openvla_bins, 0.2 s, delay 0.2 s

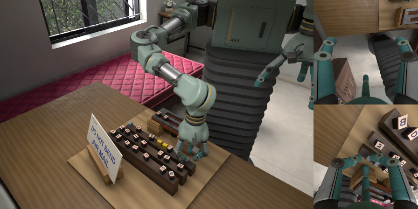R 110 167 740, -1 82 58, -82 -33 46, 25, tips 0 -19 147, 18 10 147, -18 10 146. L 367 -46 612, 0 81 58, -95 -18 24, 142, tips 0 82 147, 71 -41 147, -71 -41 147. Base. Camera 659, 0 -82 -58

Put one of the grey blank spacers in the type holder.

128 132 131 128 128 128 49 128 126 128 128 129 128 127 129 128 128 128 128 128 128 128 255 128 128 128 128 128 128 128 128 128 128 128 128
